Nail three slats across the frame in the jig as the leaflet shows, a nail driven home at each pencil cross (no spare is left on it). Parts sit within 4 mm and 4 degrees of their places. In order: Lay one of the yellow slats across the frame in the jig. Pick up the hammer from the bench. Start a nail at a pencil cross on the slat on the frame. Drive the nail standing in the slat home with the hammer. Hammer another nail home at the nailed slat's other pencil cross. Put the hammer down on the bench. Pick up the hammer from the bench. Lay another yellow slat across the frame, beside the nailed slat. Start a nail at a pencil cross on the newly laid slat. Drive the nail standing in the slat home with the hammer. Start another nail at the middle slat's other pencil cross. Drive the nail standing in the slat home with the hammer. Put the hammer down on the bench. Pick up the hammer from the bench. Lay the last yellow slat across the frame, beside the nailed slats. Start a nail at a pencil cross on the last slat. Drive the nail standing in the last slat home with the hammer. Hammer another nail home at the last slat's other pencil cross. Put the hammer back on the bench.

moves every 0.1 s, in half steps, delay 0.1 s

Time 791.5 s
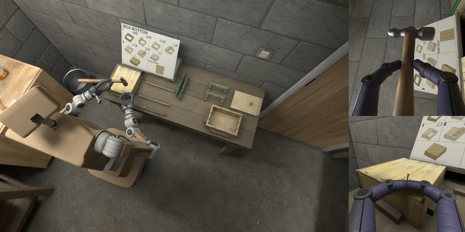C572 R404825403475500597597500525000t500493630i500505631e457806297 L392780401584484552515599507015t500517645i500485646e289817340

hold
L494518499501500506500
L471628502498500534500
L454704504498500553500
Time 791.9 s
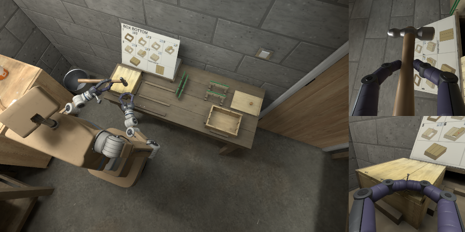C572 R405825403475500597597500525000t500493630i500505631e457806297 L392781401584485552513599508015t500517645i500485646e288817340

L486538499500500510500
L534330495502500457500i500539475
L536326494502500457500i500536477
L512432494i500539475
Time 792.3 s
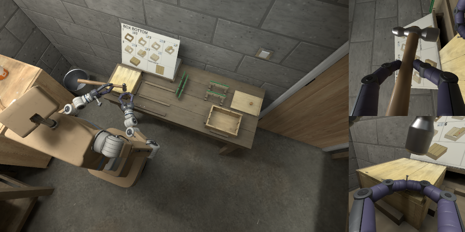C572 R404825403475500597597500525000t500493630i500505631e457806297 L392782401585487551511599508015t500517645i500485647e289817340

L498488498501500494500i500537477
L496494499501500496500
hold
hold
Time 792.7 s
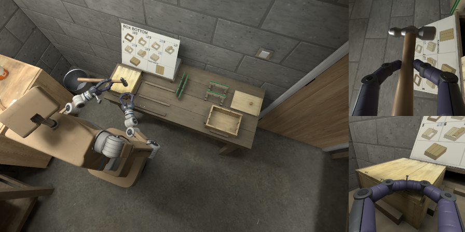C572 R404825403475500597597500525000t500493630i500505631e457806297 L392780401584484552514599508015t500517645i500485646e289817340

R500498498 L498496498
R500500500
R498500500
hold
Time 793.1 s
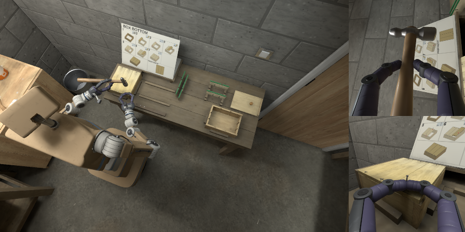C572 R405825403475500597597500525000t500493630i500505631e457806297 L392780401584484552514599508015t500517645i500485646e289817340

R497500497
hold
hold
L484494498501500496500
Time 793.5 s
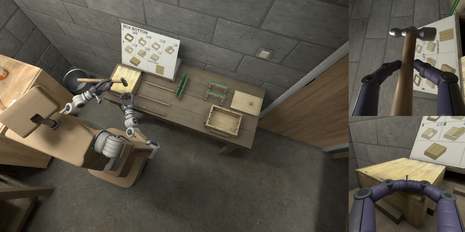C572 R405825403475500597597500525000t500493630i500505631e457806297 L392780401584484552514599508015t500517645i500485646e289817340

L474494498499500494500
L480494497
L492496498
hold
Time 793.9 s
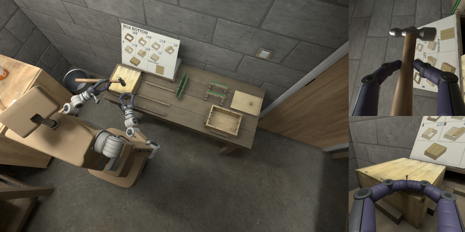C572 R404825403475500597597500525000t500493630i500505631e457806297 L389779401584483552516598507015t500517645i500485646e286817340

hold
L487630501499500533500
L477722503498500555500
L490548500500500510500
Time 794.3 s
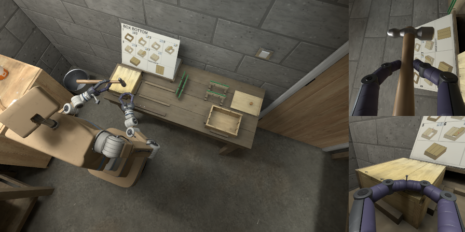C572 R405825403475500597597500525000t500493630i500505631e457806297 L388791401585491552506600507015t500518646i500486646e282817339

L513328497502500457500t500473487i500539474
L515322495501500459500t500472486i500537476
L503430495500500484500
hold
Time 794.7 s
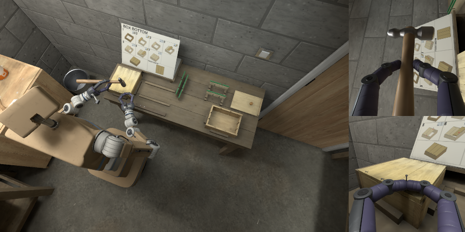C572 R405825403475500597597500525000t500493630i500505631e457806297 L389781401584484552514599507015t500518646i500486646e286817340

hold
hold
hold
L498496498500500502500
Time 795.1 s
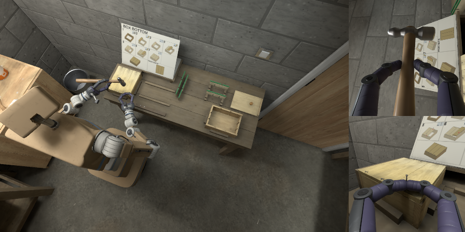C572 R404825403475500597597500525000t500493630i500505631e457806297 L389779401584483552516599507015t500518646i500486646e286817339

L494516499498500510500
L485630501498498536500
L479708503498498555500
L492542500500500510500
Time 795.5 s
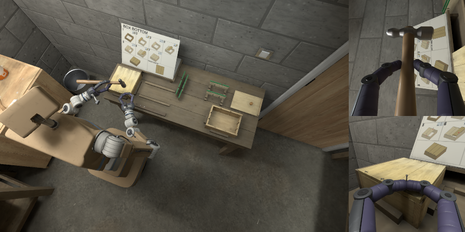C572 R405825403475500597597500525000t500493630i500505631e457806297 L388791401585495552503600506015t500518646i500486646e282817339

L511324496502500457500
L513320495502500457500t500470485i500535478
L503424495
hold
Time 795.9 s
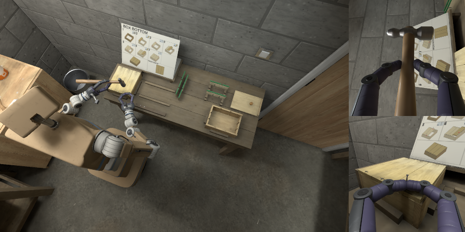C572 R405825403475500597597500525000t500493630i500505631e457806297 L388779401584487552512599506015t500518646i500486645e286817339

hold
hold
hold
L502496498
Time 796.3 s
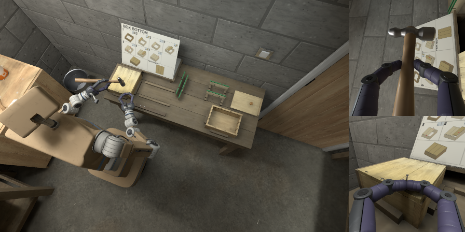C572 R404825403475500597597500525000t500493630i500505631e457806297 L388779401584486552512599506015t500518646i500486646e286817339

R496498499 L505496497
hold
hold
hold
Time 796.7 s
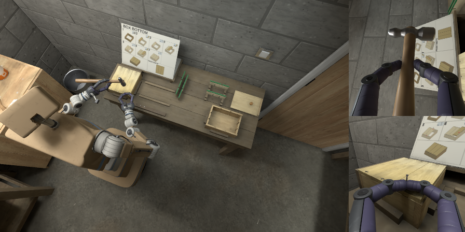C572 R404825403475500597597500525000t500493630i500505631e457806297 L389779401584486552512599506015t500518646i500486646e287817339

L485630503499500533500
L477722503498500555500
L490548500500500510500
L513326495502500457500t500473486i500539475
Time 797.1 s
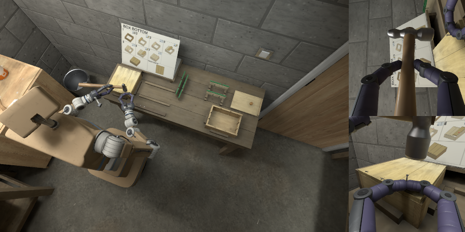C572 R404825403475500597597500525000t500493630i500505631e457806297 L386807401585506552490599505015t500517646i500486645e280817338

L516320493502500457500i500536477
L505432495i500539475
Li500537477
hold
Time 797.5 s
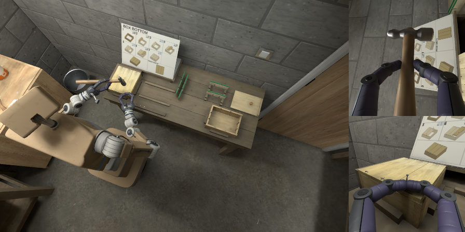C572 R404825403475500597597500525000t500493630i500505631e457806297 L389779401584486552512599506015t500517646i500485646e287817339

hold
hold
L497496497501500496500
R498500498 L495498497
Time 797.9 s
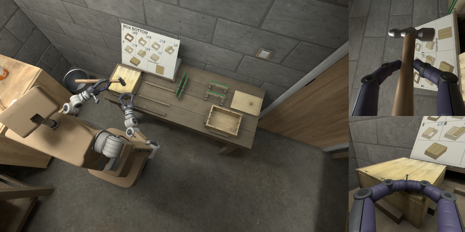C572 R404825403475500597597500525000t500493630i500505631e457806297 L389779401584486552512599506015t500517646i500485646e287817339

L497498497503502497500
hold
L498496500500500498500
hold
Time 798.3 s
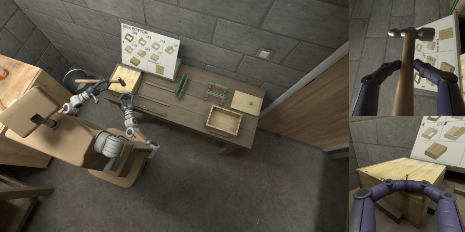C572 R404825403475500597597500525000t500493630i500505631e457806297 L389779400584484551514599507015t500517646i500485646e286817339

L496516499499500504500
L487630501499500533500
L477710501496500552500
L490538498500500510500
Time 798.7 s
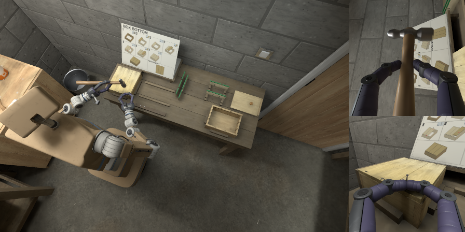C572 R404825403475500597597500525000t500493630i500505631e457806297 L388792401585494552503600506015t500517646i500486646e282817338

L513326497502500457500i500539475
R498498498 L517322496502500457500i500536478
L505432495i500538475
L497488497501500496500i500537477
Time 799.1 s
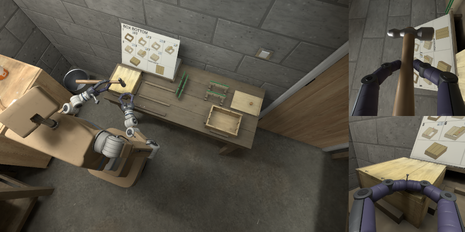C572 R404825403475500597597500525000t500493630i500505631e457806297 L389780401585486552512599506015t500518646i500486646e286817339

hold
hold
hold
R498496500 L497502512498500491500
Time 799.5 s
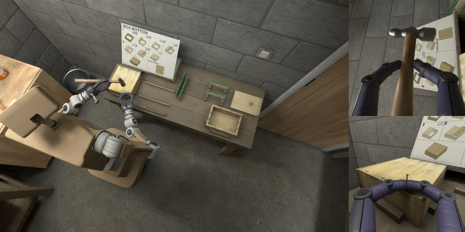C572 R404825403475500597597500525000t500493630i500505631e457806297 L388779400584485552513599507015t500517646i500486646e286817339

R498494500 L494508525493502484500
R500492500 L491510531492502480500
R502492500 L492508527494502482500
L494502515496502489500
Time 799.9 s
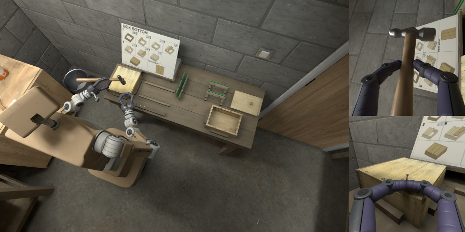C572 R404825403475500597597500525000t500493630i500505631e457806297 L388782406583478551524597502015t500517645i500486646e284817343

R500496498
Ri500494496
L498496498
L497518495499500504500
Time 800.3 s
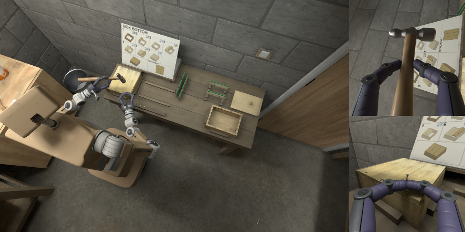C572 R405825403475500597597500525000t500493630i500505631e457806297 L387782407583477551526596501015t500517645i500485646e284817343

L484626470499498533500
L476702451498498553500
L491542486500500510500e482498498
L518330537502502457500e548506550
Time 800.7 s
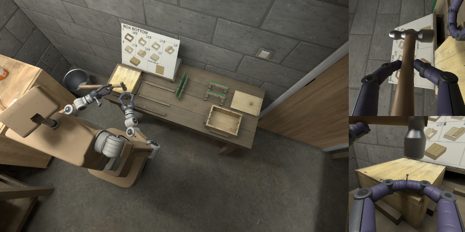C572 R405825403475500597597500525000t500493630i500505631e457806297 L385807402585496552505600500015t500517645i500485646e276817337

L520328539502502457500e555504545
L506432512e523500518
L497486497e504500501
Le502500500
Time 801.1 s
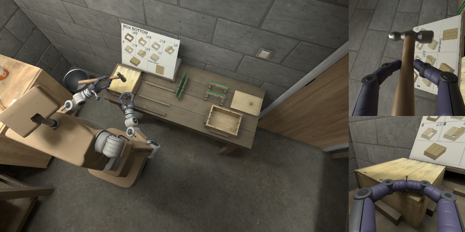C572 R405825403475500597597500525000t500493630i500505631e457806297 L388782407583478551526597501015t500517645i500485646e284817344

hold
hold
hold
hold
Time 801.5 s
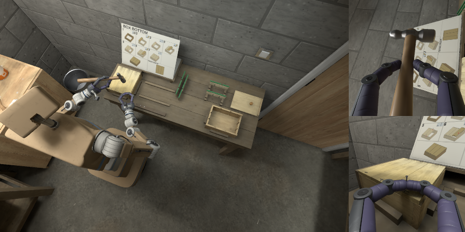C572 R405825403475500597597500525000t500493630i500505631e457806297 L387782407583477551526597501015t500517645i500485646e284817344

R498498498 L498494491506498499500
R498500498 L499496487512498503500
L498496491
R498500500
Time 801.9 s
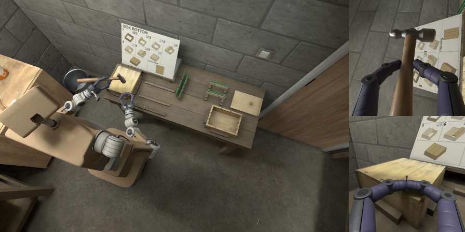C572 R405825403475500597597500525000t500493630i500505631e457806297 L387782406583476551525597505015t500517645i500485646e283817343

hold
hold
L487626468497500532500
L479716448496500554500
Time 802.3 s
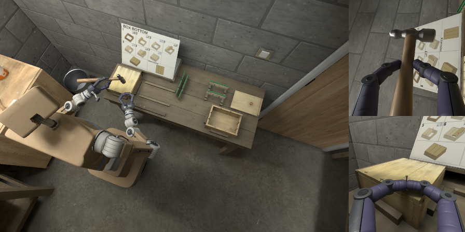C572 R405825403475500597597500525000t500493630i500505631e457806297 L387782406583476551524597506015t500517645i500485646e283817343

L491546484500500510500
L514336536504500458500i500539474
L517326541504500458500i500536477
L506432512i500539475
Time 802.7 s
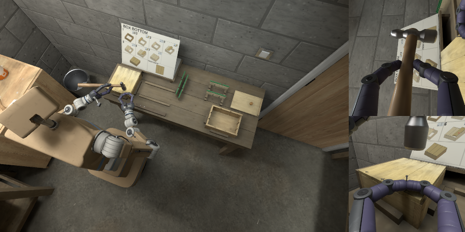C572 R404825403475500597597500525000t500493630i500505631e457806297 L387790404584482551518598506015t500517645i500485647e281817341

L497486497501500496500i500537477
hold
hold
L498496500
